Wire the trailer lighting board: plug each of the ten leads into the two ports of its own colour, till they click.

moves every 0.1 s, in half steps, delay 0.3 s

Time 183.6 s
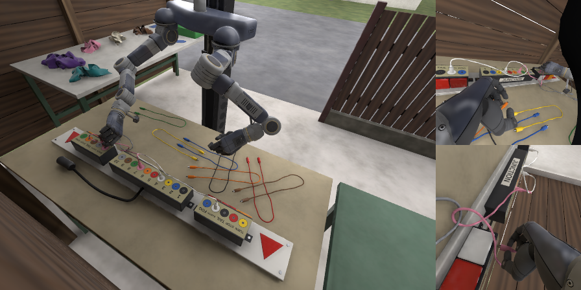C544 R389653398434542438566493425002t517534606i518556608m507545563r490543556l478541551e381627523 L504643398433557548558500581012t518472606i517434608m507457574r490460566l479461559e496580422

R500508504516498482500i502492496
R498508504518498478500t502508496i502491495
R500506504518498478500t503509496i502490494
R500504504514500485500t503510495i501489493
Rt503512494i502488493
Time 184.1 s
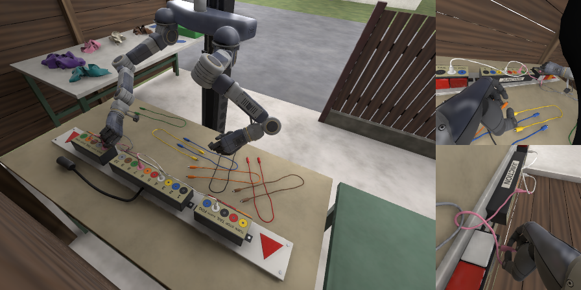C544 R390654398437550440566493425002t516534606i519556608m507545563r490543556l478541551e379622521 L504643398433557548558500581012t518472606i517434608m507457574r490460566l479461559e496580422

hold
hold
R500506504t504519489i504482488r500500501l500500501
R500508504498500498500t505527481i506475479
R499512506t506528480i507474478
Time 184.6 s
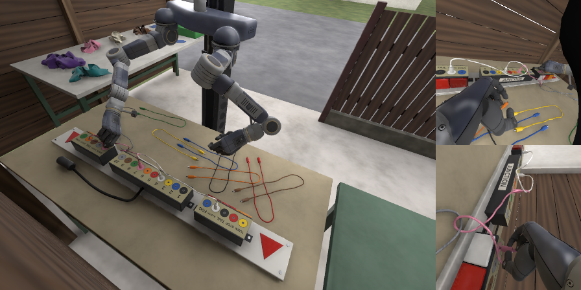C544 R390655398444561445566493425002t516534606i518557608m507545563r490543556l478541551e377613519 L504643398433557548558500581012t518472606i517434608m507457574r490460566l479461559e496580422

R501516506r500500499
R502518504l501500499
R502522504
R502524504
R501528506
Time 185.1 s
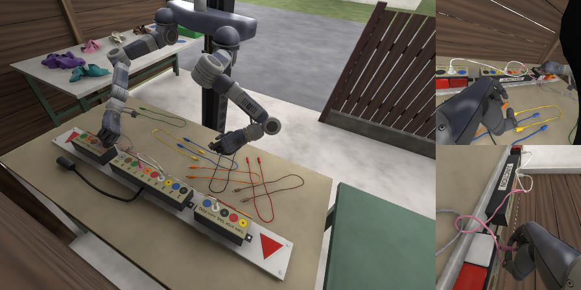C544 R390656399444561444566491425001t516535606i518557609m507545563r490543556l478541551e377614520 L504643398433557548558500581012t518472606i517434608m507457574r490460566l479461559e496580422

hold
hold
hold
R502512504
R502504502
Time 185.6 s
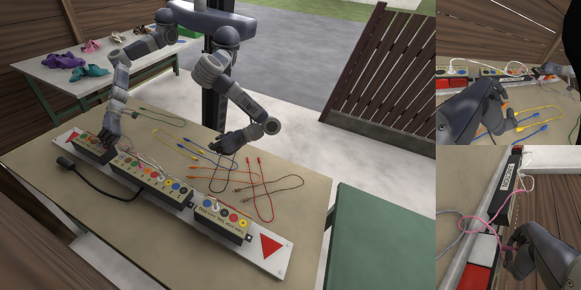C544 R390657399444561444566491425000t514536606i518558609m507545563r490543556l478541551e377616520 L504643398433557548558500581012t518472606i517434608m507457574r490460566l479461559e496580422

R502500502
R502498500
hold
R502498502t506527480i507472477
hold
hold
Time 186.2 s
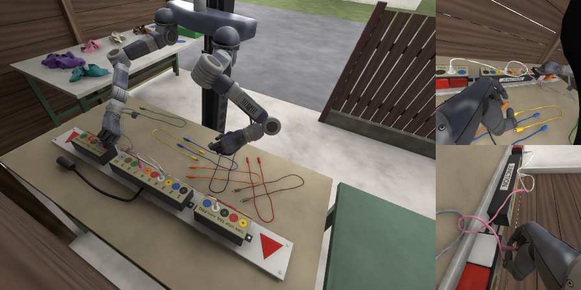C544 R390657399444562445565492425000t515536606i518557609m507545563r490543556l478541551e377615519 L504643398433557548558500581012t518472606i517434608m507457574r490460566l479461559e496580422

Rt506525482i507474479m500500499
Rt506528479i507472476
hold
hold
hold
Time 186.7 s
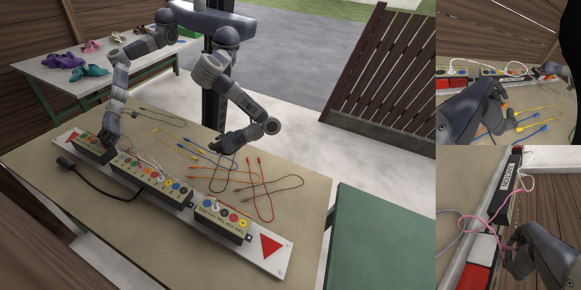C544 R390657399444562445565492425000t516536606i518557609m507545563r490543556l478541551e377615520 L504643398433557548558500581012t518472606i517434608m507457574r490460566l479461559e496580422

hold
hold
hold
hold
hold
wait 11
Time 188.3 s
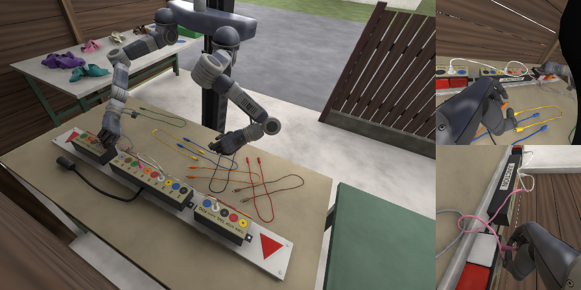C544 R390657399444562445565492425000t516536606i518557609m507545562r490543556l478541551e377615520 L504643398433557548558500581012t518472606i517434608m507457574r490460566l479461559e496580422

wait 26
Rt505525482i506474479m500500501r500500501l500500501
Rt504514491i503486489m500499505r500499504
Rt502499499i500502497m500501508r500498508l501499504
Rt502492502i499508499m500499509r500499506l501498505
Rt502491502i498509499m499499507
Rr500500503
Rt500498499i500502500m500500502l500500502
Rt500501499
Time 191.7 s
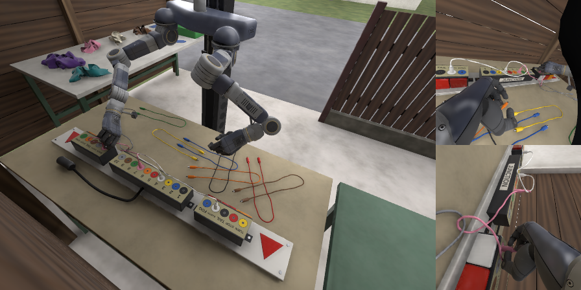C544 R390657399444562444566492425007t517531607i518562607m507544572r490541563l479540555e377615519 L504643398433557548558500581012t518472606i517434608m507457574r490460566l479461559e496580422

Rr500499502l500500502
Ri500499500l500500502e510526503
Re517546506
Rr499500501e521550506
Re524546505
Re526546503
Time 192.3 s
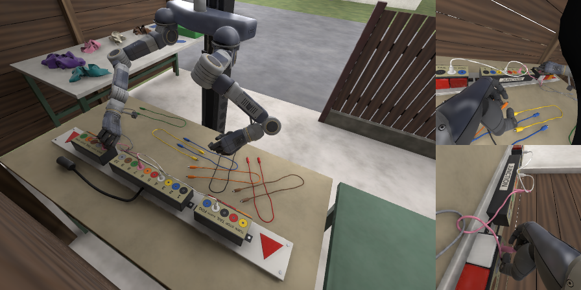C544 R390657399444562444565491425012t518528607i518566608m506544574r490540566l479539559e378617520 L504643398433557548558500581012t518472606i517434608m507457574r490460566l479461559e496579422

Re530544501
R502498502e532542499
Rr500501500e534540500
Re536538498
Rr501501499e539534496
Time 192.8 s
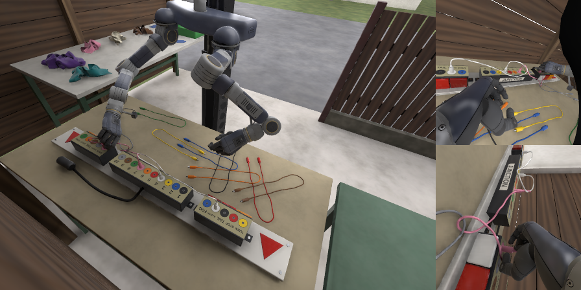C544 R390657399444562444566492425011t518528607i518566608m506544574r490540567l478539559e384630522 L504643398433557548558500581012t518472606i517434608m507457574r490460566l479461559e496580422

Re541530494
Re541528494 L500498504
R509486513 L486492515e491476507
R521468528r500499500e515518510 L467482531498498498500e482448516
R529444543e507514513 L444468550496498496500e462424532
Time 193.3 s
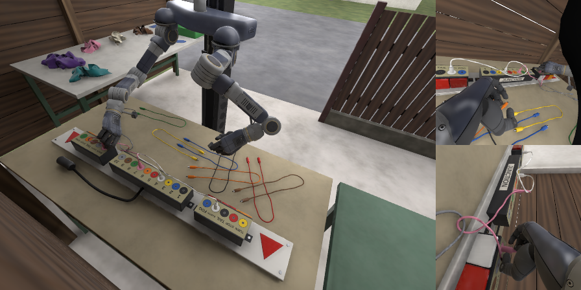C544 R390657399444562444566492425011t518528607i518566608m506544574r490541566l479539559e394640521 L504643398433557548558500581012t518472606i517434608m507457574r490460566l479461559e496579422

R534422554500502498500 L428460567496500496500e441424546
R519422568507508493500 L417456576495502493500e413444561
R497436582514516483500 L413456577495500491500e389466576
R476458594519522476500 L409460579495500491500e373494593
R461478600521528472500 L409464581493500491500e375506611
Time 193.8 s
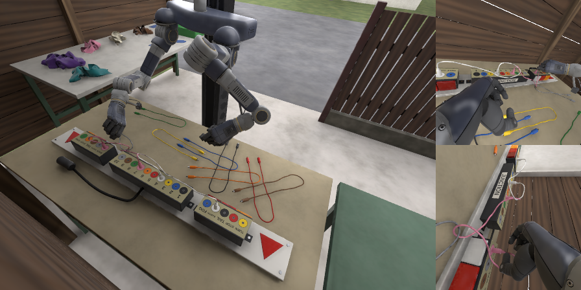C544 R396646407444562445565491425011t518528607i518566608m506544574r491540566l479539559e398645524 L493637408434560546557500582012t518472606i517434608m507457574r490460566l479461559e488565429

R455492602522530468500 L407470582493500489500e381520634
R453498600520532464500 L406476584493500489500e388540657
R452500593518532462500 L406486584493500491500e404560677
R454502588518532460500 L426492566493500493500e441558653
R467500563513524469500 L464496534e477532580
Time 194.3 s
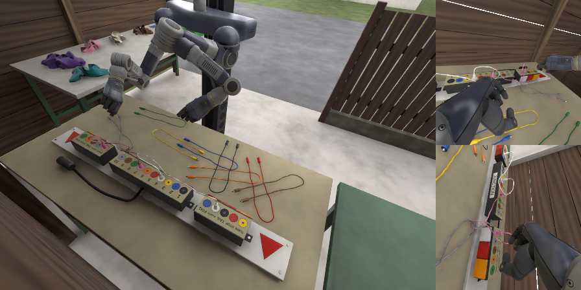C544 R390637432451580467546492412011t518528607i518566608m506544574r491540566l479539559e395646529 L469627428440568541557500582012t518472606i517434608m507457574r490460566l479461559e456563457

R487498527
hold
hold
hold
hold
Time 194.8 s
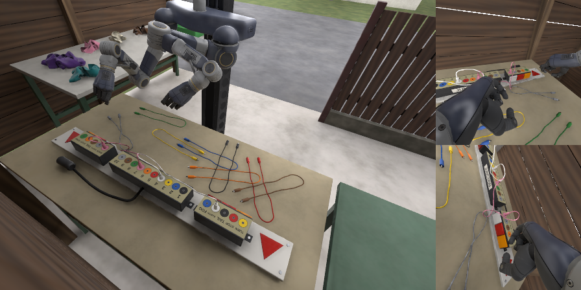C544 R380637452470594486523493403011t518528607i518566608m506544574r491540566l479539559e393647533 L454625442444574538556500583012t518472606i517434608m507457574r490460566l479461559e442573487

R489500525501506494500
R479502548503510488500
R466502569504516478500
R459502584505522470500
R454502590506528464500
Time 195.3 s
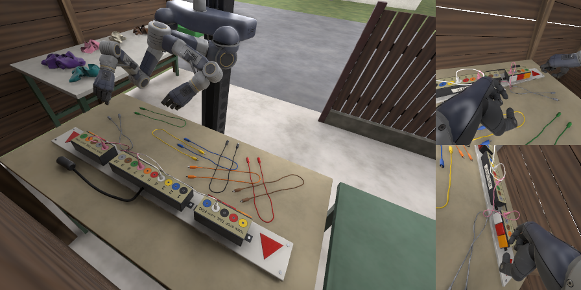C544 R380638453471595487522494403011t518528607i518566608m506544574r491540566l479539559e393647534 L454626441444573538556500583012t518472606i517434608m507457574r490460566l479461559e442573486

R454504590504530460500
R456504588503532458500
R457504584499532458500
R459504582496532459500e491506549
R461504582494532459500e484504569
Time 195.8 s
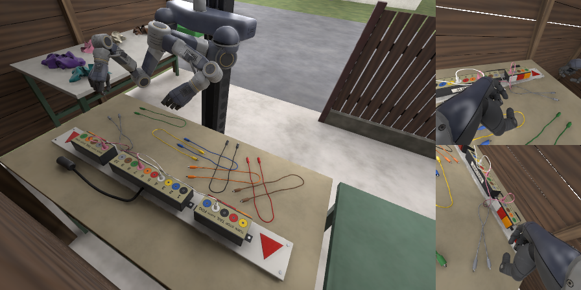C544 R369639475498600495498495400011t518528607i518566608m506544574r491540566l479539559e392650542 L454626441444573538556500583012t518472606i517434608m507457574r490460566l479461559e442573486

R459504584490532459500e490504575
R461506584488532459500e498504576
R461506584486532460500e506504577
R460508586484532462500e512504576
R460508592480532464500e518504574
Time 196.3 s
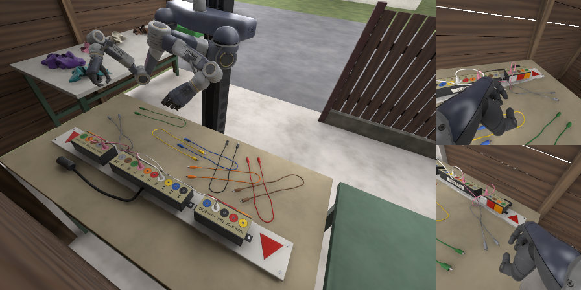C544 R359640497534593485467497406011t518528607i518566608m506544574r491540566l479539559e390652557 L454626441444573538556500583012t518472606i517434608m507457574r490460566l479461559e442573486

R459506596480530466500e521502569
R460506594481526472500e517500550
R462506586482524478500e513498532
R472506571486518484500e509496529
R480504552491510489500e503492530
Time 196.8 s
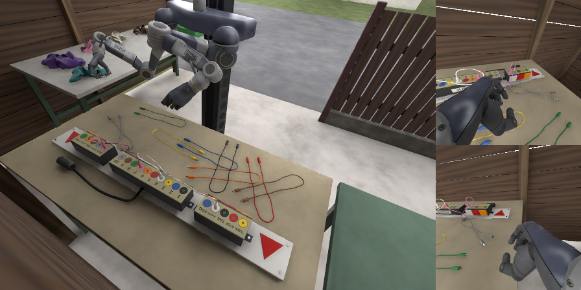C544 R348642521556571457439499420011t518528607i518566608m506544574r491540566l479539559e394653577 L454626441444573538556500583012t518472606i517434608m507457574r490460566l479461559e442573486

R491500527496504496500e500494520
R499498508
R502498500500500500500
hold
hold
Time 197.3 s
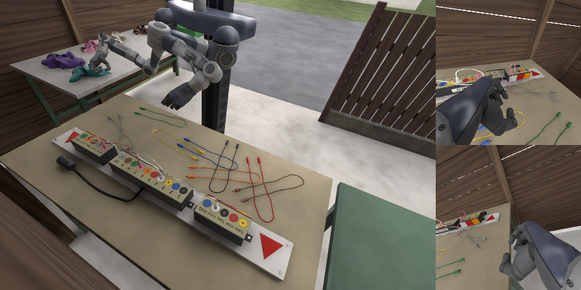C544 R341643537558557442429500430011t518528607i518566608m506544574r491540566l479539559e396652585 L454626441444573538556500583012t518472606i517434608m507457574r490460566l479461559e442573486

hold
L502502500500500498500
L502502500501500494500
L502502500501500490500
L502502498501502488500e494518517
L500504498500500486500
L498504496500500482500e492526533
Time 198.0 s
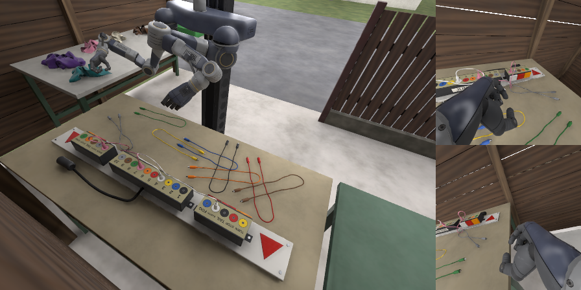C544 R341643537558557442429500430011t518528607i518566608m506544574r491540566l479539559e396652585 L454626441445574538556499583012t518472606i517434608m507457574r490460566l479461559e442573487

L498500496498500480500
L496498496496498477500e495534542
L494494495493496475500
L492488495489496475500e500542554
L489482495485494474500e506544557
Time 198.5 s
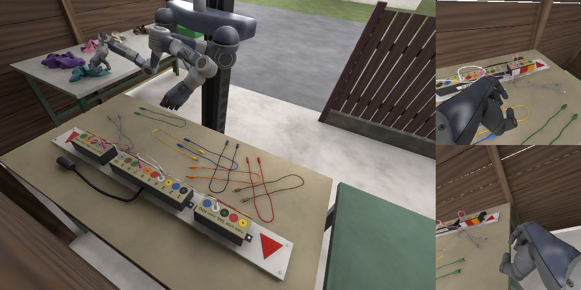C544 R341643537558557442429500430011t518528607i518566608m506544574r491540566l479539559e396652585 L453627441458582539556490582012t518472606i517434608m507457574r490460566l479461559e440579495

L483476494483494474500e507544563
L476466495477492475500e513550564
L470454501470492479500e519556564
L461442508466492482500e525554567
L452430517459492490500e533556568
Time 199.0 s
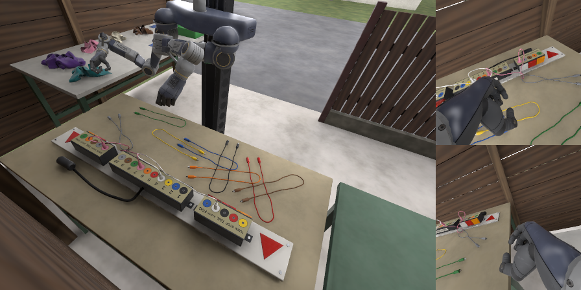C544 R341643537558557442429500430011t518528607i518566608m506544574r491540566l479539559e396652585 L451624439478594527549487586012t518472606i517434608m507457574r490460566l479461559e441590510

L440420530454494499500e539564565
L421412546453498509500e541572549
L397414563459502524500e538582524
L377444575474510535500e531590493
L373494575498518534500e518586462
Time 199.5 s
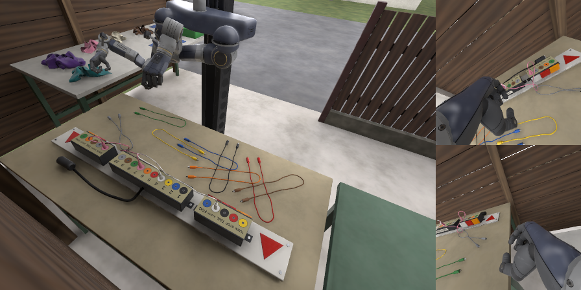C544 R341643537558557442429500430011t518528607i518566608m506544574r491540566l479539559e396652585 L439607440490599491541512590012t518472606i517434608m507457574r490460566l479461559e448605528

L387540558519520526500e510578441
L409570542532520518500e509568433
L430590533541516510500e512562431
L451600527548512503500e516556429
R504498500 L467606525553510498500e520552430
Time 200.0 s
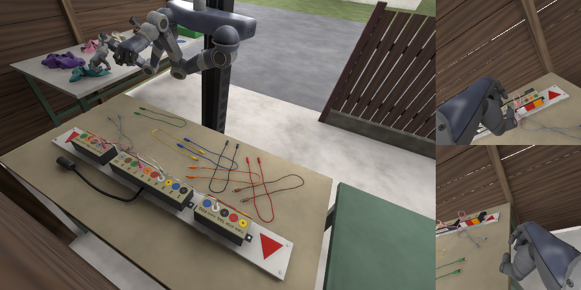C544 R341643537558557442429500430011t518528607i518566608m506544574r491540566l479539559e396652585 L406598458464591479543536583012t518472606i517434608m507457574r490460566l479461559e455627524

L481606524555508494500e524548430
L495602524557504490500e528544431
L506586523555500490500e532540429
L510558523547496491500e530532425
L508520523530496497500e522518428
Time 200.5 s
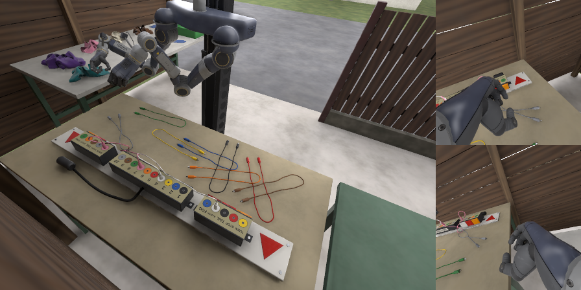C544 R341643537558557442429500430011t518528607i518566608m506544574r491540566l479539559e396652585 L392625469463590522551500586012t518472606i517434608m507457574r490460566l479461559e461643506

L502486520512496503500e513506437
L496466518499498510500e504496442
L494458517491500513500e500490448
L494460517487502513500e497488449
L498468520487502511500e499486452
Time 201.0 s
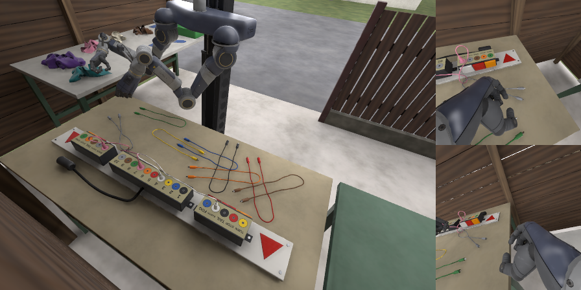C544 R341643537558557442429500430011t518528607i518566608m506544574r491540566l479539559e396652585 L392636477466580550549470582012t518472606i517434608m507457574r490460566l479461559e468650488

L502476520487502509500e501486454
L504486521487502507500e505486456
L506494521487502505500e507486456
L508500521490502503500e507486458
L510506517490502503500e508488461
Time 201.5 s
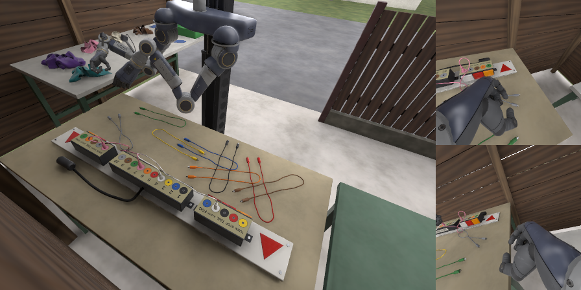C544 R341643537558557442429500430011t518528607i518566608m506544574r491540566l479539559e396652585 L390627482458581541552484584012t518472606i517434608m507457574r490460566l479461559e468647474

L510512515490504501500e510488463
L513516513492504499500e510488467
L515518512492502497500e509488469
L515520510492502497500e509488471
L515520508494502497500e511490473
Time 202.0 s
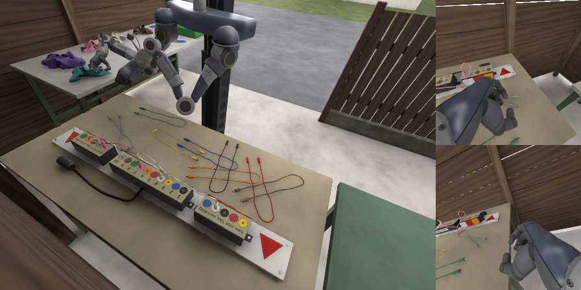C544 R341643537558557442429500430011t518528607i518566608m506544574r491540566l479539559e396652585 L392628486457584532554495584012t518472606i517434608m507457574r490460566l479461559e470644463

L515522508496502498500e511492477
L513520505496500498500e508492481
L512518503496500498500e508492483
L512516503496502498500e508492485
L512514503496502498500e505494489
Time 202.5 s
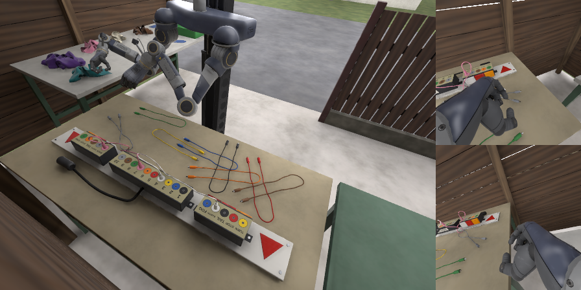C544 R341643537558557442429500430011t518528607i518566608m506544574r491540566l479539559e396652585 L395634489459587528555499584012t518472606i517434608m507457574r490460566l479461559e473641456

L510510501498500498500e503496492
L508506501498500498500e503496494
L506504501e502498496
hold
hold
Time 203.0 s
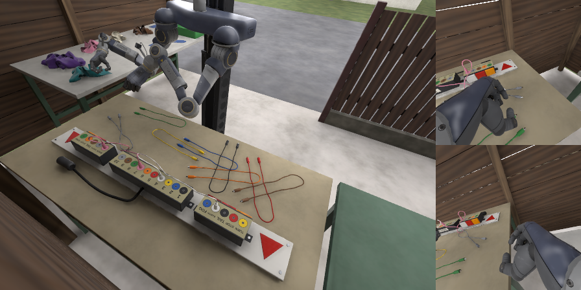C544 R341643537558557442429500430011t518528607i518566608m506544574r491540566l479539559e396652585 L398639489462589525555500583012t518472606i517434608m507457574r490460566l479461559e475640452

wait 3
L504498498
hold
L504500498
hold
hold
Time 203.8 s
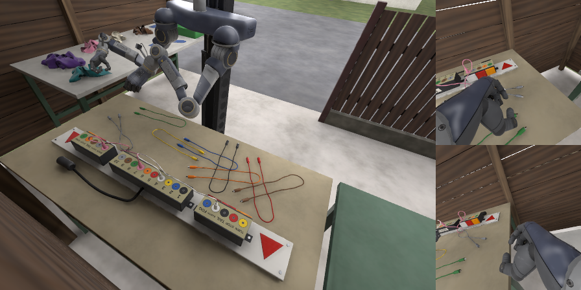C544 R341643537558557442429500430011t518528607i518566608m506544574r491540566l479539559e396652585 L398640489462589525555500583012t518472606i517434608m507457574r490460566l479461559e476639451

L502520500
L502544500500502500500
L502568500500504500500
L502584500502504500500e555540508
L502590500502504500500e557538510
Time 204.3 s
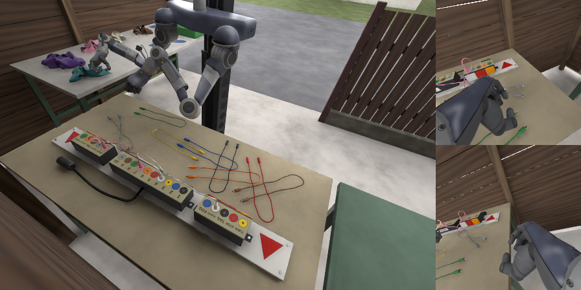C544 R341643537558557442429500430011t518528607i518566608m506544574r491540566l479539559e396652585 L398643489462589525556500583012t518472606i517434608m507457574r490460566l479461559e477641452

L502584500e551534514
L504568502e539526514
L504548502
L502524500
hold
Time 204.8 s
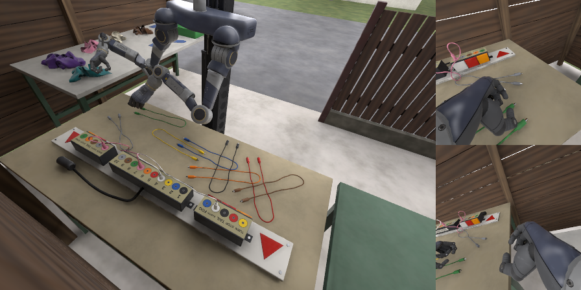C544 R341643537558557442429500430011t518528607i518566608m506544574r491540566l479539559e396652585 L398665489463589527558499581012t518472606i517434608m507457574r490460566l479461559e490651455

hold
hold
L501506494500490500500
L500514486500478500500
L500520484500472500500
L500522486500470502500
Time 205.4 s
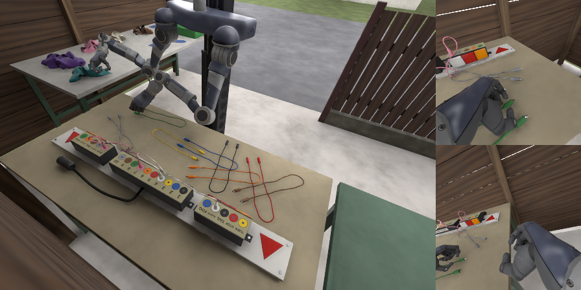C544 R341643537558557442429500430011t518528607i518566608m506544574r491540566l479539559e396652585 L398670489463589527558499581012t518472606i517434608m507457574r490460566l479461559e494653456

L501524492500478502500
L501524494498488500500
L502520496
L502516498500498500500
Le500498496
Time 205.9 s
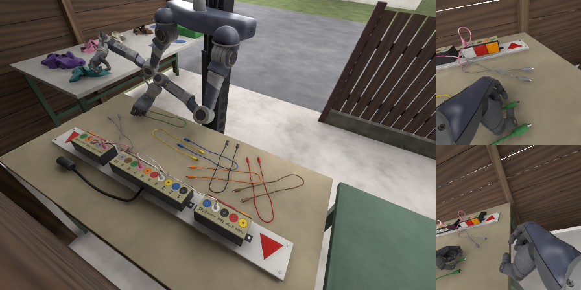C544 R341643537558557442429500430011t518528607i518566608m506544574r491540566l479539559e396652585 L397676485458589518539500592012t518472606i517434608m507457574r490460566l479461559e492655461

hold
hold
hold
Lt500496500i501504500
hold
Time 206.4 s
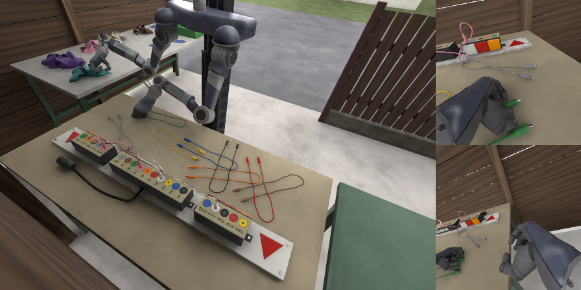C544 R341643537558557442429500430011t518528607i518566608m506544574r491540566l479539559e396652585 L397679485457589517536500593011t518472606i517434607m507457574r490460566l479461559e493655461

Li501504500
Lt499498500i500504500
Lt499498500i500504500
Lt499498500i500504500
Lt500497500i501504500
Lt500499499i500501499
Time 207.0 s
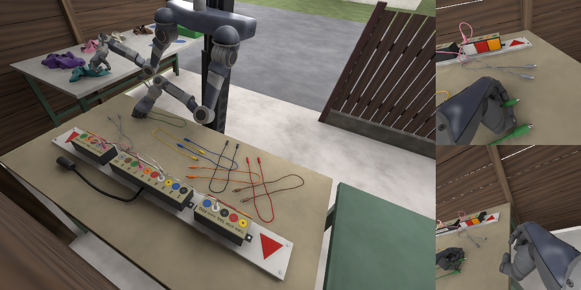C544 R341643537558557442429500430011t518528607i518566608m506544574r491540566l479539559e396652585 L397679485458589517536500593005t518468606i518439607m507457574r490460566l479461559e493655461

Lt501495497i501505497m500500498r500500497l500500498
Lt501491495i502508495m500500497
Lt500495498i500504498m500500497r500500497l501500497
Lt500498499i500503499m500500497r500500497
Lm500500497r500500497l501499498
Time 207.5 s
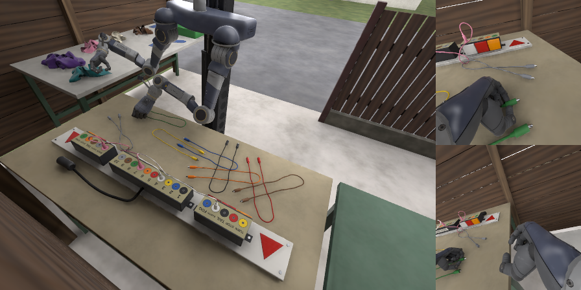C544 R341643537558557442429500430011t518528607i518566608m506544574r491540566l479539559e396652585 L397679485458589517536500593002t518466605i519442607m507457574r490460566l479461559e493655461

Lm500500497r500500497l500500498
Lm500500497r500500497l500500498
L502486500
L502460500m500500497r500499497l500499498
L502432498498504496500t500496499i500506498m500500497l500499498
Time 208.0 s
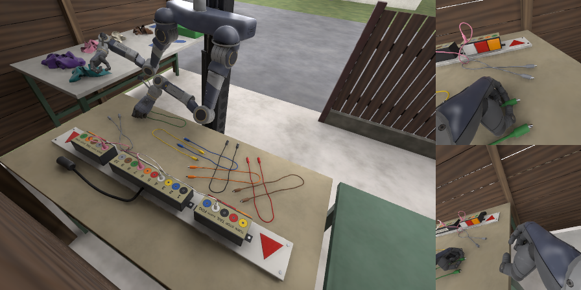C544 R341643537558557442429500430011t518528607i518566608m506544574r491540566l479539559e396652585 L397679485458589517536500593001t518465605i519442607m507457569r490460561l479460555e493655461

L503412494495510489500e449462470
L506404481492518481500i501505498m500499498r499499499l500499499e444448460
L512404461487526474500t501494498i501505497e451438452
L520418442483530470500t501493497i501506497m500499499r499499499l500499499e468438446
L528442425479532468500t501495498i501505498r500499499e492444445
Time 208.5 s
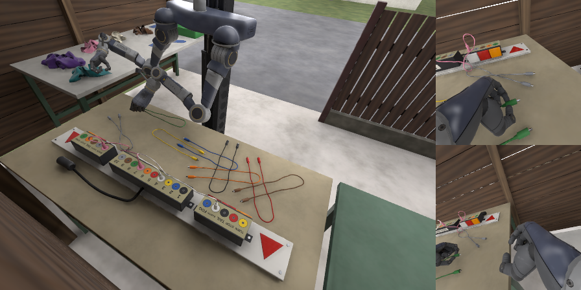C544 R341643537558557442429500430011t518528607i518566608m506544574r491540566l479539559e396652585 L397666484462591517540500592001t518466606i518443608m507457564r491459557l479459552e486651458

L531464417475534467500e510452445
L531480415473536469500e522458448
L531488417471536471500t501494497i501506496r500499500e529462453
L531490421469536472500t501495498i501505497e533462455
L532492423467536474500
